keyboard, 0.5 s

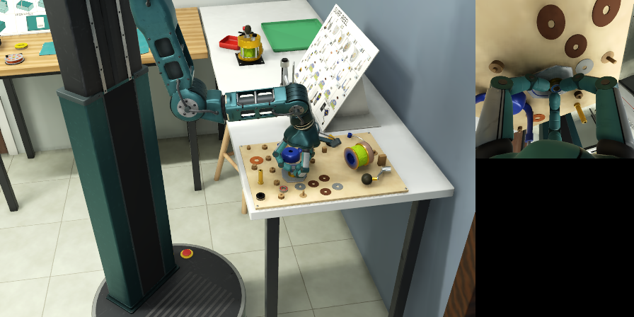R 130 867 1160, -19 97 -13, -70 -22 -68, 18, tips 0 -18 135, 16 9 136, -13 8 136. Base. Camera 883, -2 57 82, 100 3 0

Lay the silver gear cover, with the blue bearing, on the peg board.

> a1 f2 x4 thumb 0 -9 5 index 8 4 6 middle -7 4 5
